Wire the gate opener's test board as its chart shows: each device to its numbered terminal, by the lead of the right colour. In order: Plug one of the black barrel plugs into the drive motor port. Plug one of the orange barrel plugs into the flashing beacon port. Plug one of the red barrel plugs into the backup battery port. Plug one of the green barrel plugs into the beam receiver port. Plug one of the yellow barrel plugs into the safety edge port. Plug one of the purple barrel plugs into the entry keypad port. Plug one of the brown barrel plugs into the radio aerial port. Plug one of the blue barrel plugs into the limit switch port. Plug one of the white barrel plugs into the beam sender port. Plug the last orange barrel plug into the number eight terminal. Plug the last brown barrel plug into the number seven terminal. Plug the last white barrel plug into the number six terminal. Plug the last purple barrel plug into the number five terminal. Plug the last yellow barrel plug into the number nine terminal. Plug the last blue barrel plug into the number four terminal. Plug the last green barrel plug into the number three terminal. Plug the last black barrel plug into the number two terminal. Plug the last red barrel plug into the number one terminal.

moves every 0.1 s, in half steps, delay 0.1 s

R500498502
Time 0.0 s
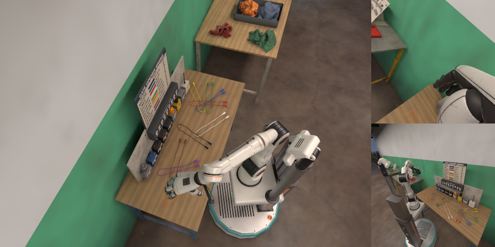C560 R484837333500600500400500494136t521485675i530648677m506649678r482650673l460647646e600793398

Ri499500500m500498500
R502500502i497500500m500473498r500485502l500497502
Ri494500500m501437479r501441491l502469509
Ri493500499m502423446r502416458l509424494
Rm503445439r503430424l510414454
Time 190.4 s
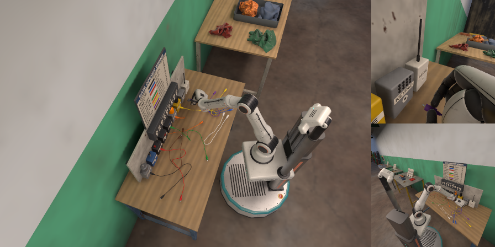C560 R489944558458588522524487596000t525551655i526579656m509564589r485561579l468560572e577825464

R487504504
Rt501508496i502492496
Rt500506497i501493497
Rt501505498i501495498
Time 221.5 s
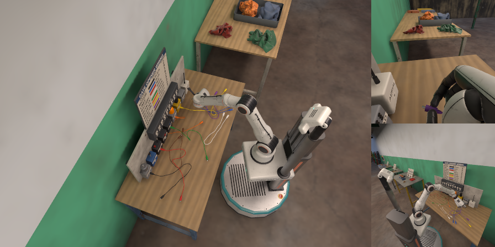C560 R499936560457584532568507573000t524551655i526579657m509564589r485561580l469560572e575826464

R476528485506444491500t501512495i502489494
R460538496504458493500
R452534507501476496500
R459522510500490500500
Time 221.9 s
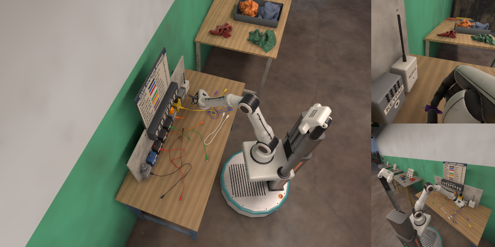C560 R492943558454587519538500593000t524552655i526579657m509564589r485561580l469560572e578824464

R474510509502496502500
R485502505
Rt501510496i502490495
Rt500507497i501493497r500501499
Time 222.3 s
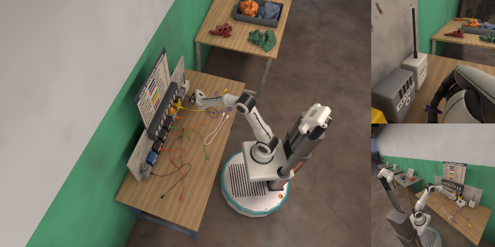C560 R486945559453586517534500594000t524552655i526579657m509564589r485561580l469560572e574828467

Rt500505497i501495497
R500498500
R489498504502502502500
R478498508502504502500t501505498
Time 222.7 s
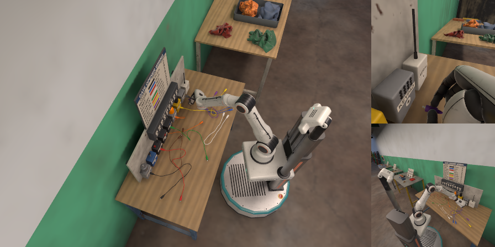C560 R486945560452586518535500594000t524551655i526579657m509564589r486561579l469560572e574828467

R474498509
R472496509
R478496508t501507497i501494497
R485496505t501506497
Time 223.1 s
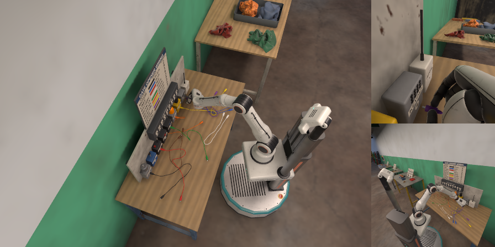C560 R480945562452586519536500593000t524551655i526579657m509564589r486561579l469560572e570831468

R489498504t501505498i501495498
R489498502
R494496501
Rt501506498i501494497
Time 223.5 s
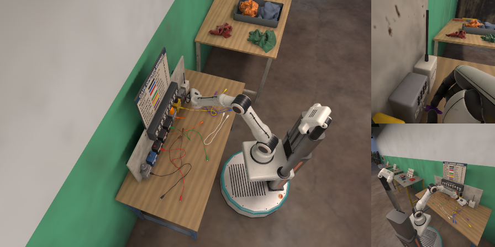C560 R477945563452586519536500593000t524551654i526579657m509564589r486561579l469560572e568833469

Rt501507497i501493496
Rt501508497i501492496
Rt501510496i502490495m500500501l501500501
R498496500t502515493i503486492r500500501
R496496501t502517492i503484491
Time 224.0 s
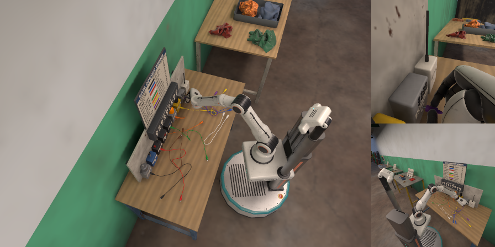C560 R477945563452586519536500593000t524551655i526579657m509564589r486561579l469560572e568833469

R489496502
R487496504r500500499
R485496503m500500499
R483496505
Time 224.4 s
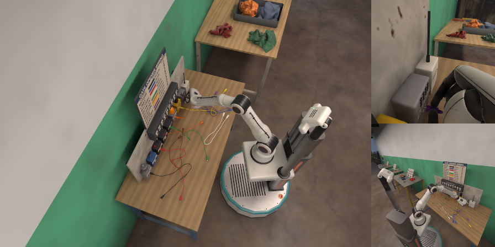C560 R476945563452586519536500593000t522552654i526579657m509564589r486561580l469560572e568833469

R483496505
R485494503
R489496502
R487496502
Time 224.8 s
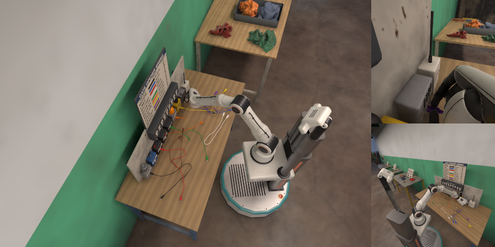C560 R475945564452586519536500593000t521552654i526579657m509564589r486561580l469560572e567834470

R489496502t506516493
hold
R496496499
R500496498
R502496498
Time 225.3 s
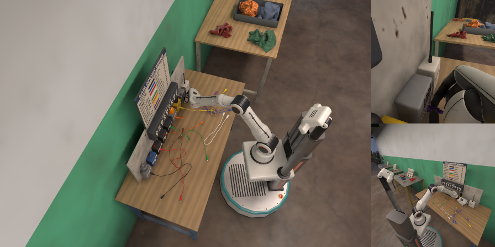C560 R475945564452586519536500593000t521552654i526579657m509564589r486561580l469560572e567834470

R505496497
hold
Rt503515493i503485492
Rt503513493i503486492
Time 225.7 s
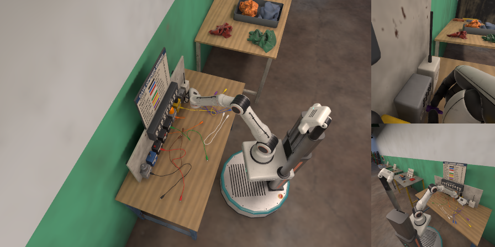C560 R475945564452586519536500593000t523552654i526579657m509564589r486561580l469560572e567834470

Rt502509496i502491495r499501498l500500499
Rt502507497i501492496r499501499
hold
hold
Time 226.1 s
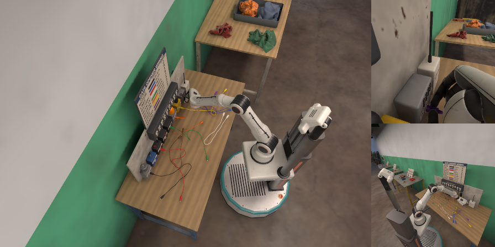C560 R475945564452586519536500593000t523552655i526579657m509564589r485561579l468560572e567834469

R504496499
hold
Rt502508496i502491495l501500501
Rt501510495i502490494
Rt502512494i503488493
R502496498t501507497i501493496
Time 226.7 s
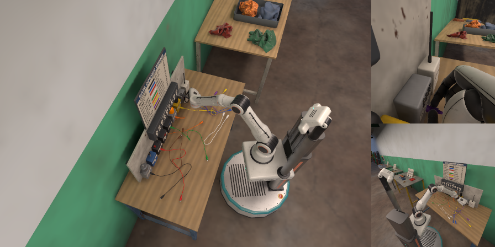C560 R475945564452586519536500593000t523552655i526579657m509564589r485562579l469560572e567834469

Rt500501500i500499500l500500499
Rt500499500i499501500
Rt500498500i499502500
R503498496t501497500i500502500
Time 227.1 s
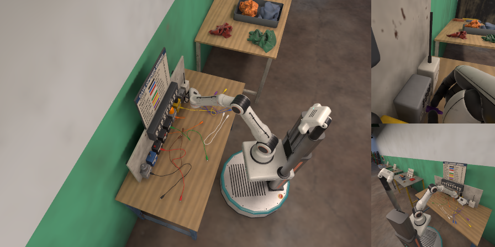C560 R475944564452586519536500593000t522551655i526581658m509564589r485562579l468560571e567834469

R505498497t500497500i500503500
Rt501493500i499509499m500499505r500499502l501498505
R504496499t500489500i498513499m500499508r501495505l501498504
R507492495t501492500i499510499m500499508r501496510l501499506
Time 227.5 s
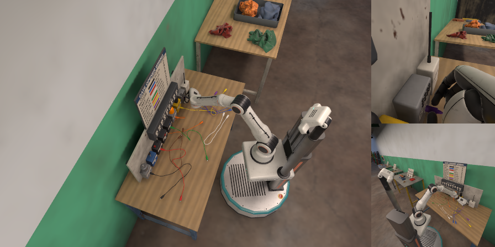C560 R476944563452586519536500593009t523545655i525587657m509563591r485561580l468558574e568833469

R516484493i500504500m500500509r500498506l502497506
R526470483500502500500m500500508r500500504l502497505
R538452463500508502500m500499507r500500503l501498504
R542444431497516504500r500499504
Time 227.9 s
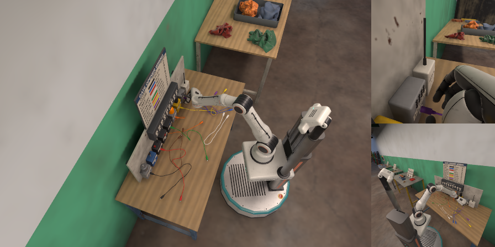C560 R480940561452586520538500593018t524539655i525594657m509563603r486557588l470555580e571830467

R535448399495528505500r500500503l500500503
R520458380493538505500r500500503
R502470368493544507500l500500502
R488480365491548506500
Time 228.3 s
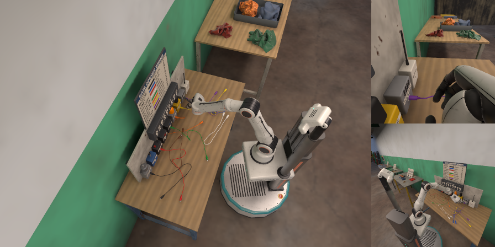C560 R486929539453584529558505581018t524539655i525594657m509562605r486557593l470555584e578821455

R478490367491550506500
R468500365488552508500
R462510374488550508500
R463524391489542504500
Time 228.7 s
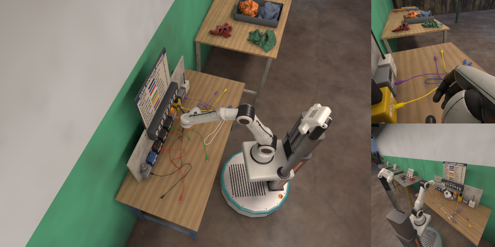C560 R481927510461583540584514552018t524539655i525594657m509562605r486557593l469555584e571823445

R467542420492526498500
R476548448495514497500
R487538475496504497500
R493524493
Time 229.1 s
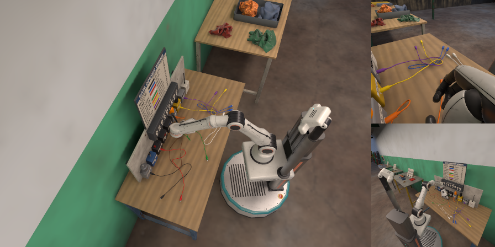C560 R475936495470585544592515535018t524539655i525594657m509562605r486557593l469555584e558832441

R498510498
R500502498498498500500
hold
hold
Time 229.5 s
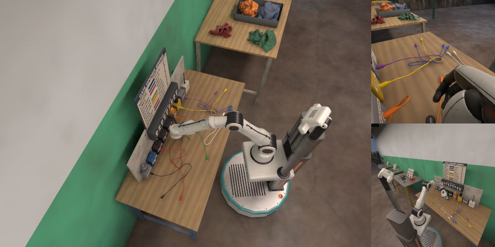C560 R474938495470585543592514536018t524539655i525594657m509562605r486557593l469555584e556834441

hold
hold
R502500502
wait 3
R500508498
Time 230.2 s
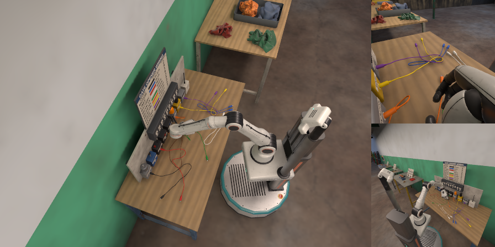C560 R474938495470585543592514536018t524539655i525594657m509562605r486557593l469555584e556834441

R498520498498500500500
R495532495
R493540495
R489540492
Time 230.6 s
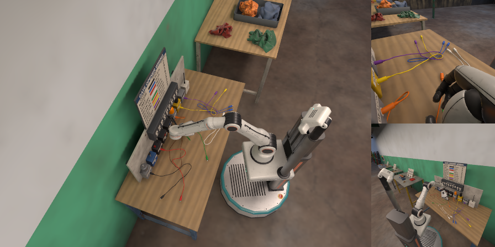C560 R473944494470586542592514536018t524539655i525594657m509562605r486557593l469555584e554836441

R487538491
R489534492
R493534493
R497528495t500501500
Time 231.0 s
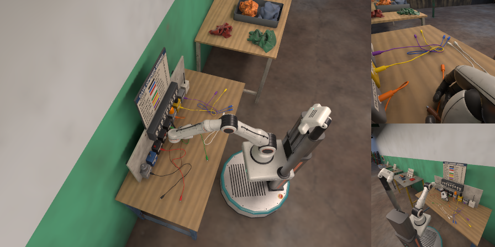C560 R470952492470586542592514536018t524539655i525594657m509562605r486557593l469555584e549842441

R500520498
R502510500
Rt499500499i499500500
hold
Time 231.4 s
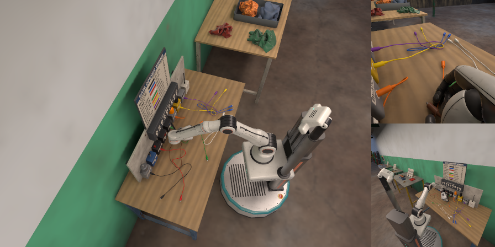C560 R470955492470586542592515536017t525540655i525594656m509562605r486557593l469555584e547844440

hold
hold
Rt499500500
hold
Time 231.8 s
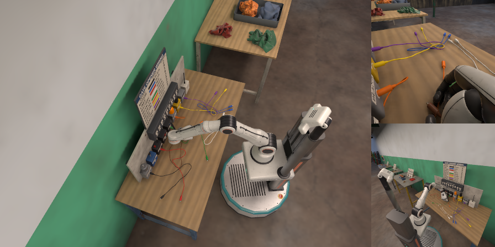C560 R470955492470586542592514536017t525539654i524594656m509562605r486557593l469555584e547844441

Rt500503501i500498501
R502502500t500505501i500496501
R502500500
Rt499503500i500495500
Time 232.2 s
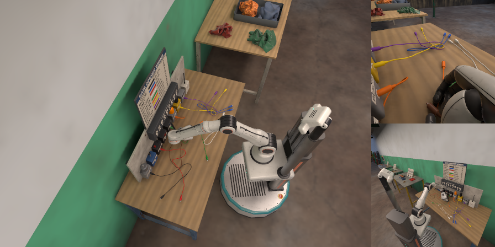C560 R470955492470586542592514536013t525543655i525592657m509562605r486557593l469555584e547844440

Rt499502500i500495500
Rt499502500i500495500
Rt500503500i501495500
Rt500503500i501494500
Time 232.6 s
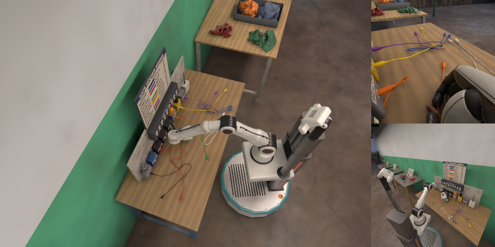C560 R470955492470586542592515536008t525545655i525587657m509562605r486557593l469555584e547844440

Rt500504500i501494500
Rt499504500i500494500
Rt499504499i500494499
Rt499499499i500497499
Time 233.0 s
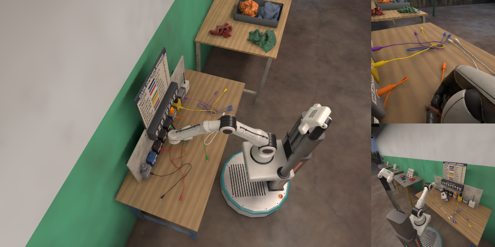C560 R470955492470586542592515536002t525548656i526581658m509562605r486557593l469555584e547844440

Rt500504498i501495498m500500499r500500499l501501499
Rt500507497i501493496m500500496r500500496l501501497
Rt501510496i502491495m500500495l501501496
Rt500510497m500500495r500500496l501501496
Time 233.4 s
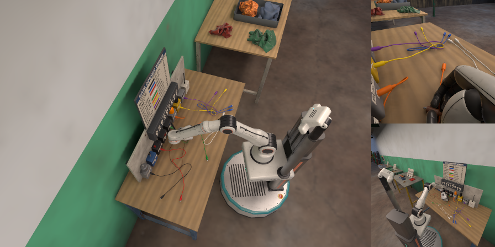C560 R470955492470586542592515536000t525549654i526578656m509561602r486557591l470556582e547844441

Ri502492496m500500495r500500496l501501496
R510494500t501511495i502490495m500500496r500500496
R523482498t501512495i502489495m500500496r500501496l500501497
R544466495500498498500t501510495i501490495m500500496r500501496l500501497
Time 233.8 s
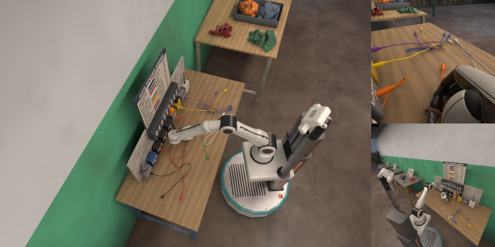C560 R471955492470586542592515536000t525550655i527578657m509562596r486557586l470557578e548843440

R565450491501498494500t500507497i500493497m500500496r500501496l500501497
R584434490506494491500m500500496r499501496l500501497
R597424495513486486500t500508497i501492496m500501497l500501497
R594422519522484480500t501509496i502491495m500502498r499502498
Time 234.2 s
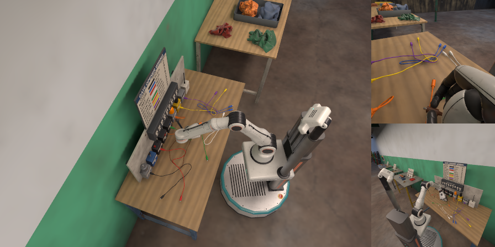C560 R487943490472586543591510541000t524550655i526578657m509562591r486558581l469558574e559831439

R579424555531486476500t501510495i502490494m500502498l500501499
R558430587535492476500t501512495i502489494r500502499
R540440606535498478500t501513494i502488493r500502499
R531442618534504482500
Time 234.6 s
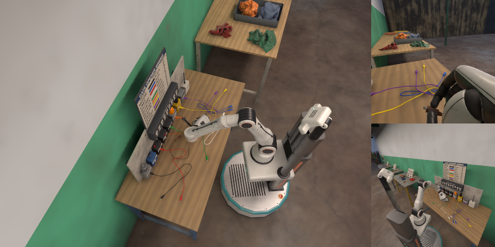C560 R503927504479579558586486550000t524550655i526578657m509564589r486560580l469560572e572822438

R527444620531510490500
R527442620525514497500
R525440617519520506500
R526440615516524513500
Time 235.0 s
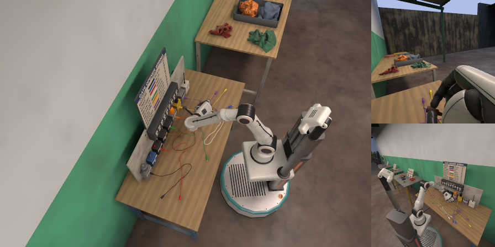C560 R510914531489569572587473540000t524550655i526578657m509564589r486561579l469560572e572823445

R526438615513526517500
R527436618512526521500
R527434620514524521500
R526436615514522521500
